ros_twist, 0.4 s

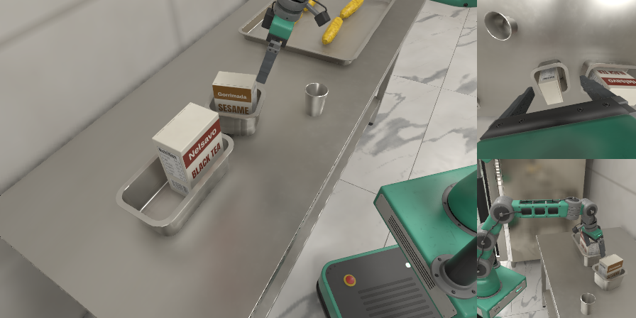R 498 391 258, 15 28 -95, -89 46 0, 110. Camera -198 594 733, 64 -10 -76, -22 -97 -6

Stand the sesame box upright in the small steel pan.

twist: {linear: {x: -0.001, y: -0.002, z: 0.000}, angular: {x: 0.00, y: 0.00, z: 0.00}}
gripper: {position: 0.110}
